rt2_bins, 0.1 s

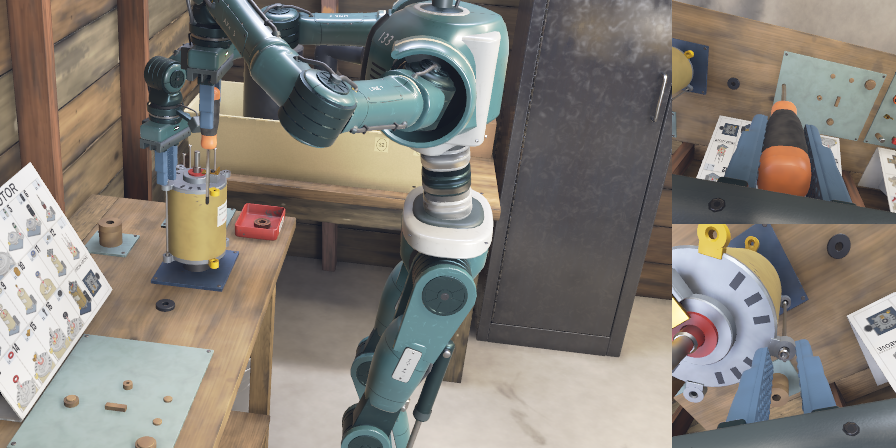R 530 49 230, 1 -2 -100, 27 96 -1, 21. L 382 299 453, 2 0 -100, 1 100 0, 29. Base. Camera 61 1607 921, 7 -90 -43, -99 -11 7

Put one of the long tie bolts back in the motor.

0 128 128 128 128 128 128 196 128 128 128 128 128 128 253 128 128 128
